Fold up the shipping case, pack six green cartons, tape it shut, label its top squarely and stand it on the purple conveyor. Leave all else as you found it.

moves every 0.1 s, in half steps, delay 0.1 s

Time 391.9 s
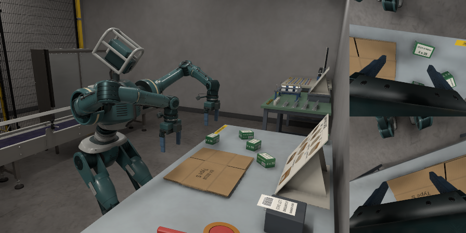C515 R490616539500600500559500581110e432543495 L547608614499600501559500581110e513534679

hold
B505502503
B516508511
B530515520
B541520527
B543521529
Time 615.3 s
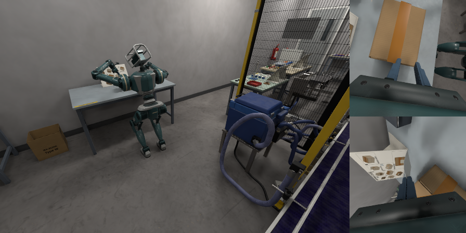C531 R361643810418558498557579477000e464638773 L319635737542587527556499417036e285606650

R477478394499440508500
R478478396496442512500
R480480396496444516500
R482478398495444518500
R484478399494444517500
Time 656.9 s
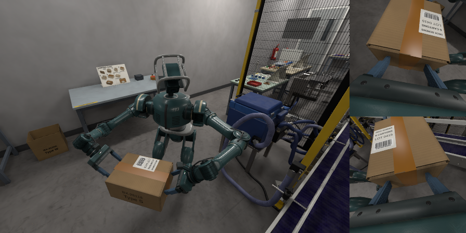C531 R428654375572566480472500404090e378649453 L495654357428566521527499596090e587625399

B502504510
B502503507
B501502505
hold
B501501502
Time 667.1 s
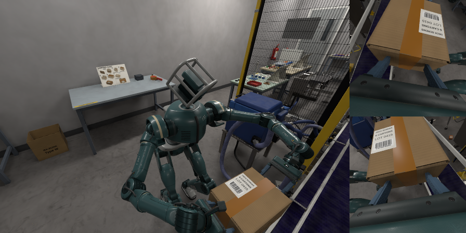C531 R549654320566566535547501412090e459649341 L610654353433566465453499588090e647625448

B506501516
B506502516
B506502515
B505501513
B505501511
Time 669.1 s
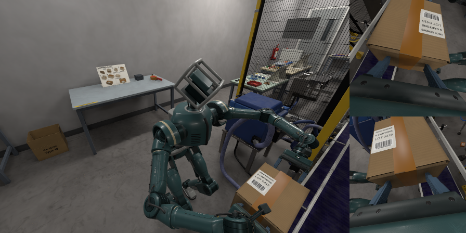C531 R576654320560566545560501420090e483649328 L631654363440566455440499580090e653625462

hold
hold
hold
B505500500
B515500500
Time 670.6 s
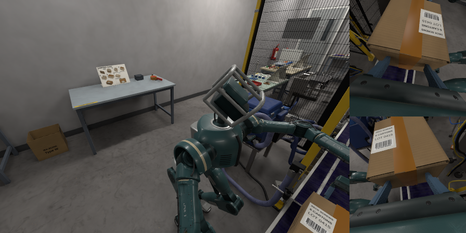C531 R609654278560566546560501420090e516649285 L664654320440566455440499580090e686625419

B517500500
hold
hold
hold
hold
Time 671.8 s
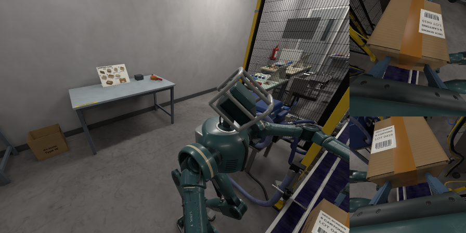C531 R612656275560566545560500420090e519651282 L666656317440566455440499580090e688627416

R512546516e506550503 L481544489e501548496
R514540516e506548503 L483540490e501544496
R514534516e508544501 L483532490e499542496
R514528516e508542501 L483526490e499540496
R512530514e508542501 L482528487e499540496
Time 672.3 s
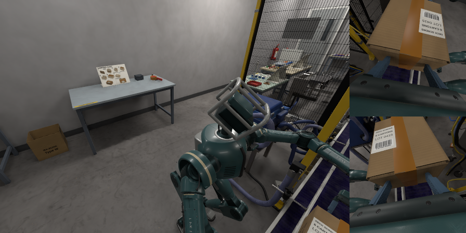C531 R612669275560566546560500420090e518663282 L666669317440566455439499580090e688638416

R512524514e508538499 L482522487e499536496
R514510516e510528499 L483508490e499526496
hold
hold
hold
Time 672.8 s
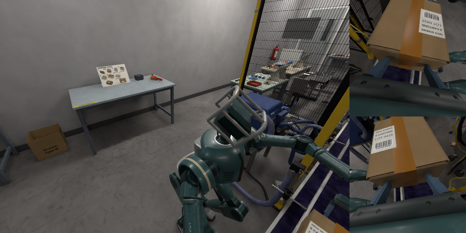C531 R612675275560566546560500420090e519670282 L666675317440566455439499580090e688646416

hold
hold
R517518508 L489516480
R524544501 L494542473495500503500
R529564496 L499562467
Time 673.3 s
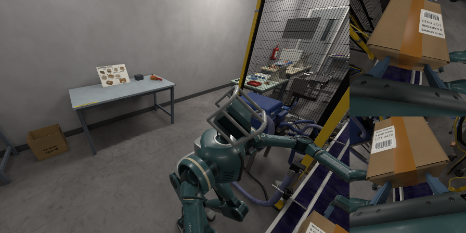C531 R612679274560566545560500420090e519671282 L667679316440566455440500580090e688646415

R529570496503500494500 L499568465495502503500
R529574496 L499572465
R527576498 L496572469
R521576505 L491574477
R517576510 L486576484
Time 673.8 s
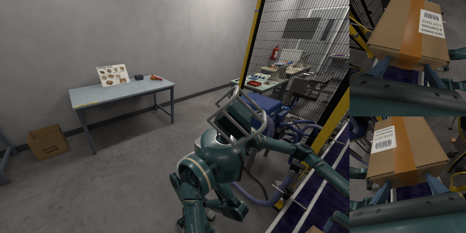C531 R616702269561566545559500419090e522679286 L671702310439566455440500580090e686658407

R516578514 L484578488
R516578514503500496500 L484578488
R514578514 L484578488
R514576514 L482576487e485536476
R514576514 L482576487
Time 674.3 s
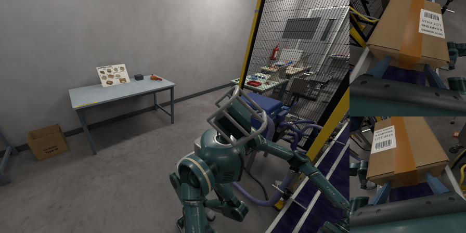C531 R616723269560566545559501419090e523685289 L671723310439566455440500580090e683666404

R516574514 L482572487497500504500
R516564514 L482562487
R516550514 L482550487
R516536514 L482536487
R516524512 L482524487
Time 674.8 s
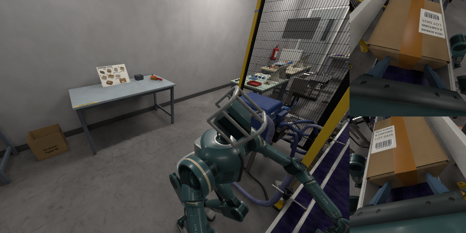C531 R616742269561566545559501419090e528691293 L671741310439566455440500580090e677676398

R516518512 L482520487
hold
hold
hold
R498510502 L498508502
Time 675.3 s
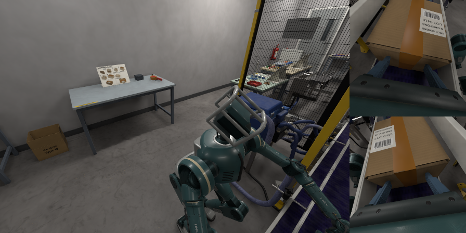C531 R616743269562564545559500419090e529691294 L671743310439565455440500580090e676677397

R481502489 L514500514
R469468479500500500500 L529470524
R467428475 L533430525
R474406482 L525408520
R479400491500500500520 L516400518500500500520
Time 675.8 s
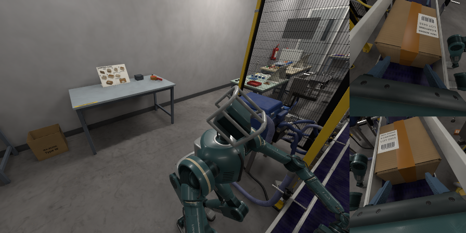C531 R610733265562564545559500420090e523689292 L677734314438564454440500580090e680674402

R475396503 L505394523
R472396512 L496396530
R468402524 L487402536e520450557
R465406531 L478404541e516452561
R462408537 L473406545e512454560
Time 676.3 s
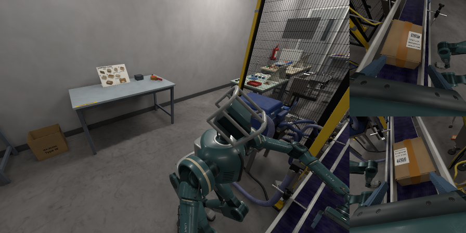C531 R603706268562564545559500419110e511682287 L676706322439565454440500580110e687660416

R462408541 L471408546
R462408541 L471410546
R462408541 L471408546
R464410541 L471408548
R464416539 L471414544
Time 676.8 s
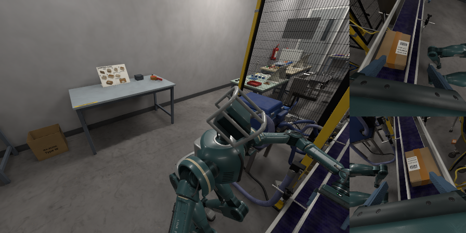C531 R593681279562564545559500419110e498674287 L668681335439565454440500580110e688650432

R478448525 L482448526
R493482507 L495484507
hold
L500500500
hold
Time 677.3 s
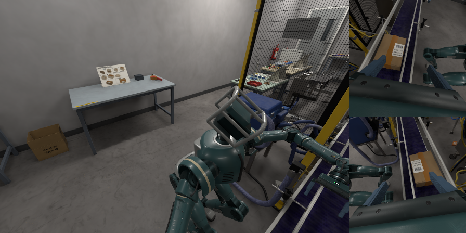C531 R589672283562564545559500419110e494670286 L665671340439565455440500580110e688646438

hold
hold
hold
hold
hold
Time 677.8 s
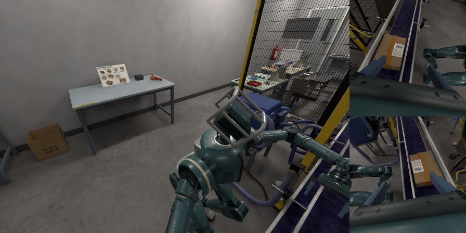C531 R589672283562564546559500420110e494670286 L665671340438564455441500580110e688646438

hold
hold
hold
hold
hold
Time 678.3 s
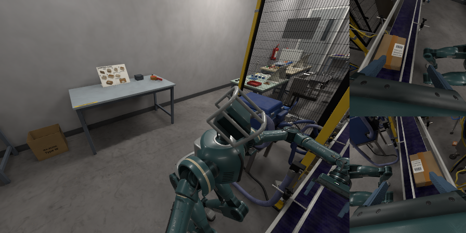C531 R589672283562564546559500420110e494670286 L665671340438564455441500580110e688646438

done
